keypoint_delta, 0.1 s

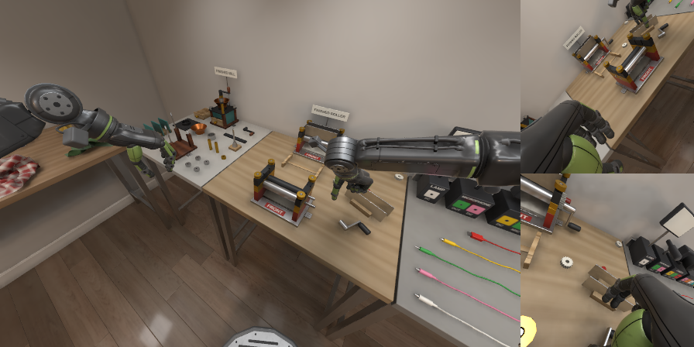R 267 433 388, 1 100 -1, 87 -1 49, 59, tips 15 10 124, 24 85 126, 6 85 125, -10 41 66, -21 39 59. L -272 320 367, 0 100 -1, -81 0 -58, 30, tips 15 -24 125, 21 -69 126, 4 -69 126, -13 -69 122, -27 -71 109. Base. Camera 551, 0 67 74, 100 0 0

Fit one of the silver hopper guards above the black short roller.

R516504503516499511481500490t500511500i500489500m500488500r500500500l500500500 L500500500t500500500i500499500m500500500r500501500l500500500 B500500500
